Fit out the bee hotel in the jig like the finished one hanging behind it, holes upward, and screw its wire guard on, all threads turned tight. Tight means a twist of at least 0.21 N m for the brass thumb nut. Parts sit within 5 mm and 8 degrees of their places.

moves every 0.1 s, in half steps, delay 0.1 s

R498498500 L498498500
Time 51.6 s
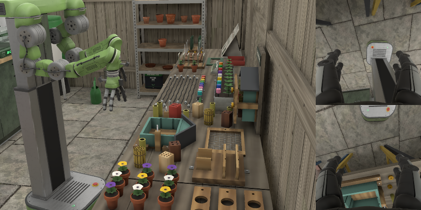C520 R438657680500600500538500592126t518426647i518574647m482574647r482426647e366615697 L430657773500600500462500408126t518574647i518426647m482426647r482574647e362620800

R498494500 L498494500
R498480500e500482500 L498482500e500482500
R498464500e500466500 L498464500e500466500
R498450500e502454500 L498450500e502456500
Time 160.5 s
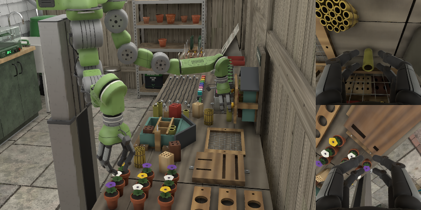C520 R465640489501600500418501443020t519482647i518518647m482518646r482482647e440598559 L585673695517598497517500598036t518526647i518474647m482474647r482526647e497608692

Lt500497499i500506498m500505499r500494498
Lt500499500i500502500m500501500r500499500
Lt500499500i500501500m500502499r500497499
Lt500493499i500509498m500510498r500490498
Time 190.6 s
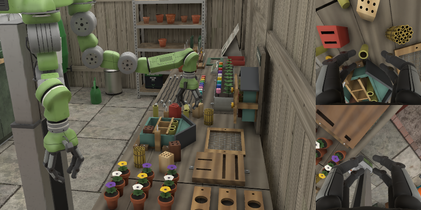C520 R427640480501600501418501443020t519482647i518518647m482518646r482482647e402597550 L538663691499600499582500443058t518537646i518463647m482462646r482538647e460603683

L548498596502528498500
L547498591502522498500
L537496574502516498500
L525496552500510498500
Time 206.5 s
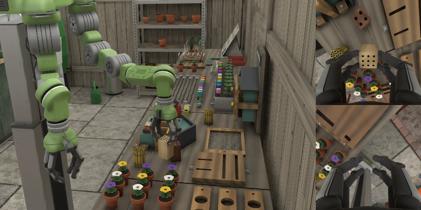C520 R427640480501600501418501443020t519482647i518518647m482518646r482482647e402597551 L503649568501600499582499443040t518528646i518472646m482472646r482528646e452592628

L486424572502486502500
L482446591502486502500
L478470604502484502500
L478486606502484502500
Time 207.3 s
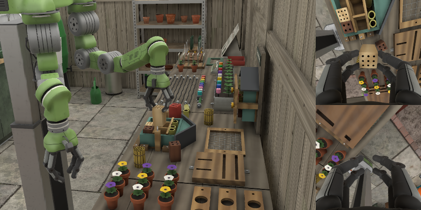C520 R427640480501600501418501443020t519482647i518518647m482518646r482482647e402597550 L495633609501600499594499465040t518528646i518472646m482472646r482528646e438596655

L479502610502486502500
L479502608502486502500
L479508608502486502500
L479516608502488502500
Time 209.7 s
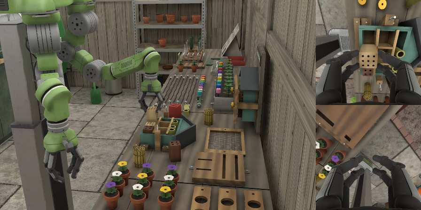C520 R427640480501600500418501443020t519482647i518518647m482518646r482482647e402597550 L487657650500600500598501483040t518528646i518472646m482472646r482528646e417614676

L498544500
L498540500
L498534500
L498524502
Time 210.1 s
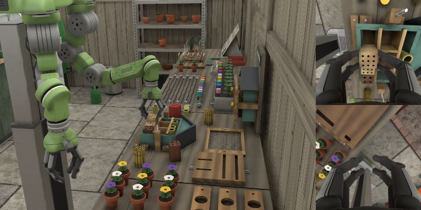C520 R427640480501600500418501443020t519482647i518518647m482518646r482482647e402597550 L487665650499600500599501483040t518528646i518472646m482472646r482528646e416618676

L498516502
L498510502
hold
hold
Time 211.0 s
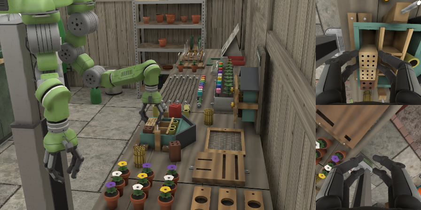C520 R427640480501600501418501443020t519482647i518518647m482518646r482482647e402597550 L487669650500600500599500483044t518529646i518470646m482470646r482529646e416620676

Lt500502500i500498500m500498500r500503500
L498500502t500503500i500497500m500498500r500504501
Lt500503500i500498500m500498500r500505501
L498498502
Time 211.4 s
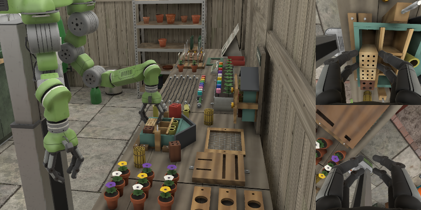C520 R427640480501600501418501443020t519482647i518518647m482518646r482482647e402597550 L487669650500600500598500483048t518532646i518467646m482468646r482530646e416620676

L498486502r500505501
L499468504
L505440517504500499500r500501500
L515424534506498499500r500499500
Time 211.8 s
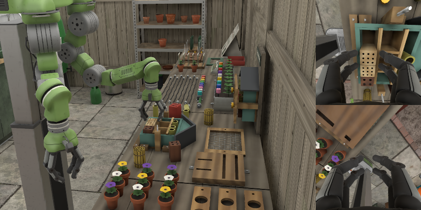C520 R427640480501600501418501443020t519482647i518518647m482518646r482482647e402597550 L488660652500600502599500483049t518533646i518467646m482467646r482534647e417617676

L530432559508496498500
L543454581512496500500
L549474594514496499500
L553488600514494497500i500499500m500499500
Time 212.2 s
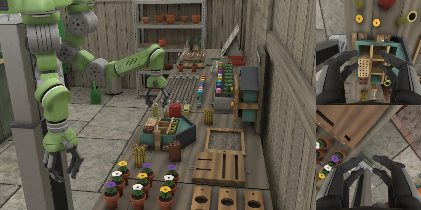C520 R427640480501600501418501443020t519482647i518518647m482518646r482482647e402597550 L498651669501600510599501486049t518533646i518467646m482467646r482534647e423609676

L553496602516494497500
L553500600518494496500
L551500600518496496500
L551500600518494496500
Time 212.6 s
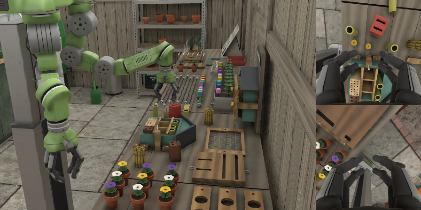C520 R427640480501600500418501443020t519482647i518518647m482518646r482482647e402597550 L508651688501598519599501490050t518533646i518467646m482467646r482534647e432608679

L553498600520494496500
L555500599520494496500
L555500599518494498500
L553502600518496498500
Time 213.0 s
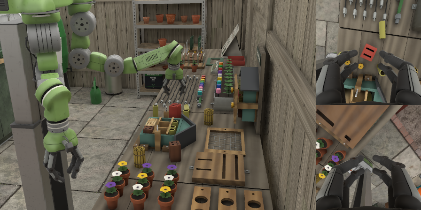C520 R427640480501600500418501443020t519482647i518518647m482518646r482482647e402597550 L519651710500595532600501495050t518533646i518467646m482467646r482533647e444607683

L552508598518496496500
L551520594516496497500
L548540586516496497500
L542562575516496497500
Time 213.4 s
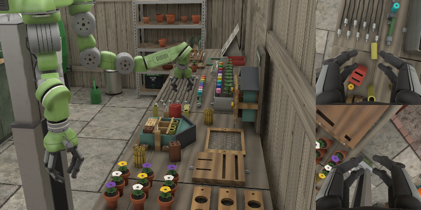C520 R427640480501600500418501443020t519482647i518518647m482518646r482482647e402597550 L531657732499590544600502499050t518533646i518467646m482467646r482533647e455606689

L529582553513496495500
L519588533509498496500
L507572515505500497500
L503546504504500497500
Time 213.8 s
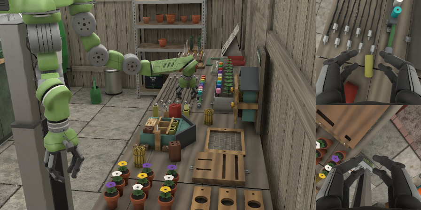C520 R427640481501600500418501443020t519482647i518518647m482518646r482482647e402597550 L535673739499587549600501501050t518533646i518467646m482467646r482533647e460609691

L500522498
L498506498502500498500
hold
hold
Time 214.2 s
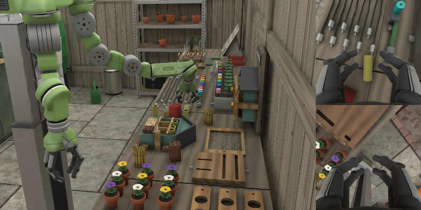C520 R427640480501600500418501443020t519482647i518518647m482518646r482482647e402597550 L535675738499587550600500501050t518533646i518467646m482467646r482533647e460610691

hold
hold
hold
L498500498
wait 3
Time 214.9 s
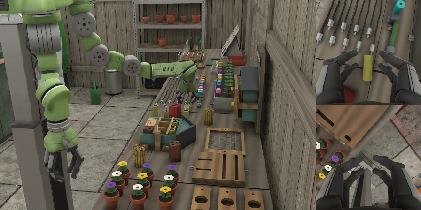C520 R427640480501600500418501443020t519482647i518518647m482518646r482482647e402597550 L535675738499587550600500501050t518533646i518467646m482467646r482533647e460610691

L499506504m500501500r500499499
L498514511t500496500i500506500m500506500r500493499
L497520515t500499500i500502500m500502500r500498500
L497522517t500498500i500503500m500503500r500497500
L497526517t500493499i500509498m500510498r500491498
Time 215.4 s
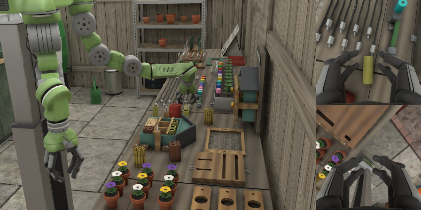C520 R427640480501600500418501443020t519482647i518518647m482518646r482482647e402597550 L535678740499587550600500501045t518531646i518470646m482470646r482530646e461611692

L497526517t500499500i500502500m500502500r500498500
L499520515t500501501i500498501m500498501r500503501
L498516511t500503501m500495501
L497508505
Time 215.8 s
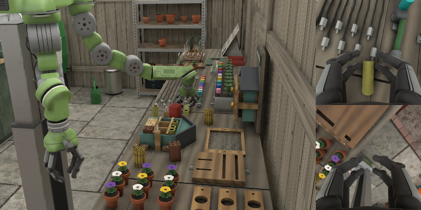C520 R427640481501600500418501443020t519482647i518518647m482518646r482482647e402597550 L535684744499587550600500501043t518530647i518471647m482471647r482529647e463611694

Lr500501500
L498500500
hold
hold
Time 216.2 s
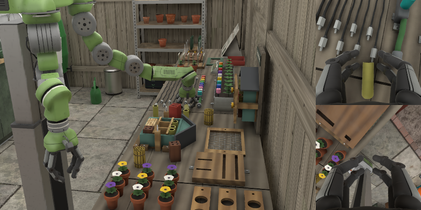C520 R427640480501600500418501443020t519482647i518518647m482518646r482482647e402597550 L534685744499587550600500501044t518530647i518470647m482470647r482530647e463611694

Lt500497500i500503500m500503500r500497500
Lt500491500i500509500m500508500r500492500
Lt500488500i500512500m500512500r500488500
Lt500498499i500503499m500503499r500497499
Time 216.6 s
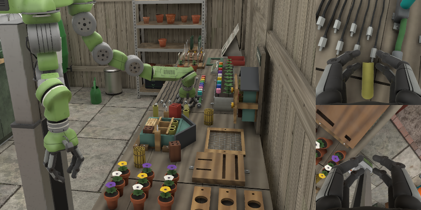C520 R427640480501600500418501443020t519482647i518518647m482518646r482482647e402597550 L535685744499587550600500501025t518520647i518479647m482478647r482522647e463611694

Lt500499499i500503499m500503499r500497499
Lt500499499i500502499m500503499r500497499
Lt500497500r500497500
L498498500i500502500
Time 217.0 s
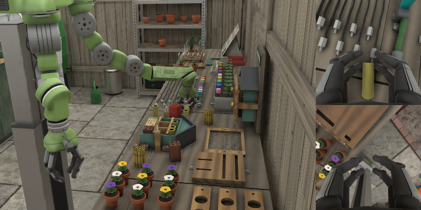C520 R427640480501600500418501443020t519482647i518518647m482518646r482482647e402597550 L535685744499587550600500501023t518520646i518481646m482479646r482521646e463611694

hold
hold
Lm500502500
hold
hold
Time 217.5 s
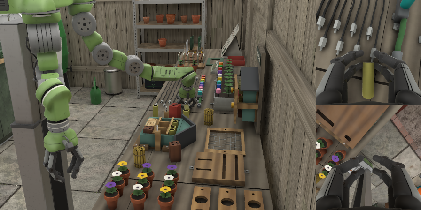C520 R427640480501600500418501443020t519482647i518518647m482518646r482482647e402597550 L535685744499587550600500501021t518519646i518482646m482479647r482521647e463611694

hold
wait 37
L498494500
L498486500
L498476500
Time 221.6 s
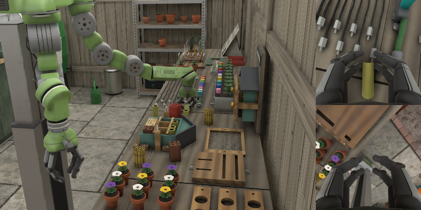C520 R427640480501600500418501443020t519482647i518518647m482518646r482482647e402597550 L535684744499587550600500501021t518519646i518482646m482479647r482521647e462611694

L498470500
L496464501
L498460502
L498460502
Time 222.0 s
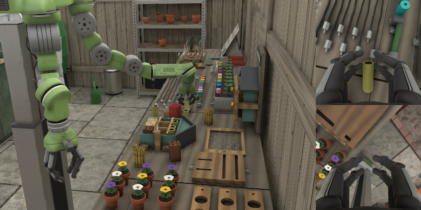C520 R427640480501600500418501443020t519482647i518518647m482518646r482482647e402597550 L535676744500587550600500501021t518519646i518482646m482479647r482521647e461610693

L498462500
L496464501
L498466500
L498474500
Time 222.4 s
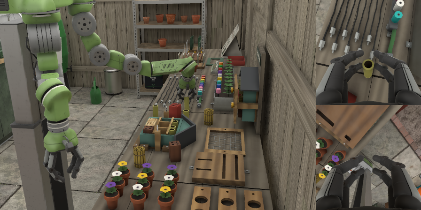C520 R427640480501600500418501443020t519482647i518518647m482518646r482482647e402597550 L534669744500587550600500501021t518519646i518482646m482479647r482521647e460609693

L498484500
L498492500
hold
hold
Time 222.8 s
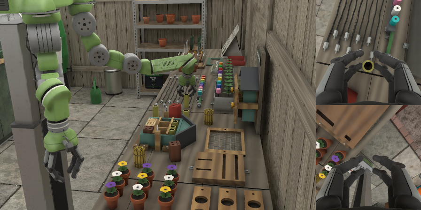C520 R427640480501600500418501443020t519482647i518518647m482518646r482482647e402597550 L534667744499587550600500501021t518519646i518482646m482479647r482521647e460608693

hold
hold
hold
hold
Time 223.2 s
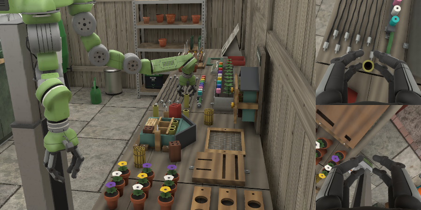C520 R427640480501600500418501443020t519482647i518518647m482518646r482482647e402597550 L534667744499587550600500501021t518519646i518482646m482479647r482521647e460608693

hold
hold
hold
hold
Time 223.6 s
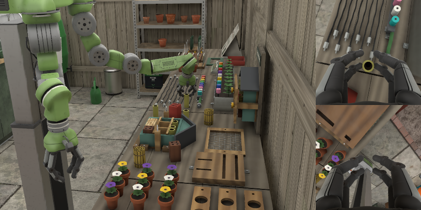C520 R427640480501600500418501443020t519482647i518518647m482518646r482482647e402597550 L534667744499587550600500501021t518519646i518482646m482479647r482521647e460608693

hold
hold
hold
hold
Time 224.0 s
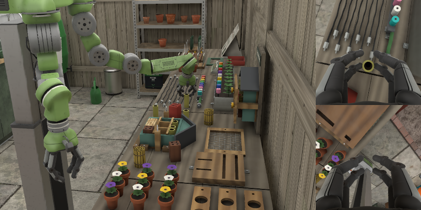C520 R427640480501600500418501443020t519482647i518518647m482518646r482482647e402597550 L534667744499587550600500501021t518519646i518482646m482479647r482521647e460608693

hold
hold
hold
hold
hold
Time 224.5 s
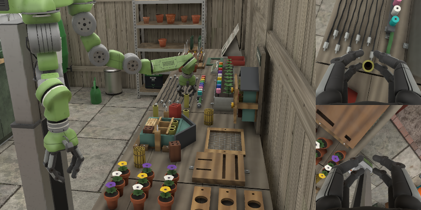C520 R427640480501600500418501443020t519482647i518518647m482518646r482482647e402597550 L534667744499587550600500501021t518519646i518482646m482479647r482521647e460608693

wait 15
L498484500
L498464498
L500438492502500500500
L505420476
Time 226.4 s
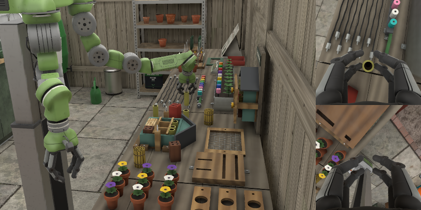C520 R427640481501600500418501443020t519482647i518518647m482518646r482482647e402597550 L535657742500586551600500501021t518519646i518482646m482479647r482521647e460606692

L514426448
L522448424502498500500
L524494414e521482463
L524536416502500502500e519496464
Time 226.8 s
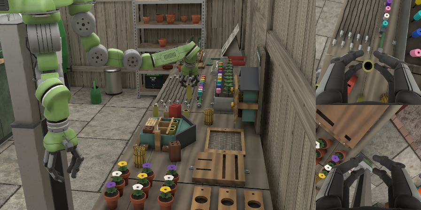C520 R427640480501600500418501443020t519482647i518518647m482518646r482482647e402597550 L540651726499586552600500502021t518519646i518482646m482479647r482521647e463601686

L515570442502500502500e515510473
L508580468502500500500
L502566487
L498544498
